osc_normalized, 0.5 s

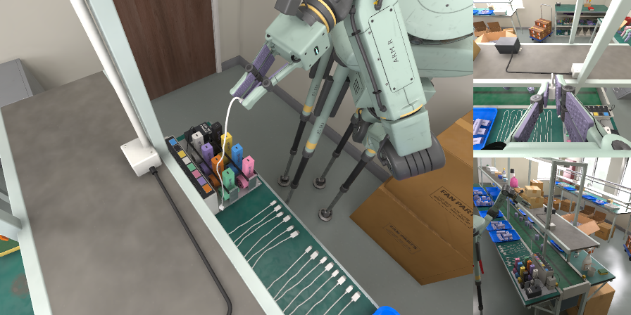R 500 -438 643, 53 -63 -57, -76 -65 0, 11. Base. Camera 831 -431 928, -57 -4 -82, -8 100 0

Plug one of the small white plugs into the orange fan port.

[0.000, 0.000, 0.000, 0.000, 0.000, 0.000, 1.00, 0.000, 0.000, 0.000]
